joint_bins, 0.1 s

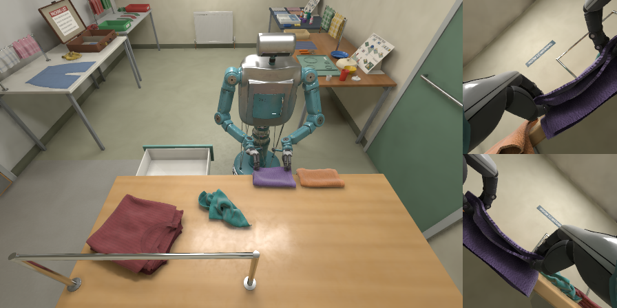R joints 11 17 -41 95 -93 -35 107, 540 -95 830, 86 10 -50, 50 6 86, 3, tips 15 34 125, 21 52 126, 4 53 126. L joints 25 23 -61 92 -80 -51 108, 549 77 829, 86 -10 -50, -50 6 -87, 5, tips 15 -38 124, 21 -58 125, 4 -58 125. Torso joints 279. Base. Camera 1354 -244 1793, -70 0 -72, 0 100 -1

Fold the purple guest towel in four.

128 129 127 128 124 126 132 26 128 131 129 128 124 127 128 125 128 127 129 128 130 129 128 127 50 128 126 128 128 130 128 128 131 128 128 128 128 128
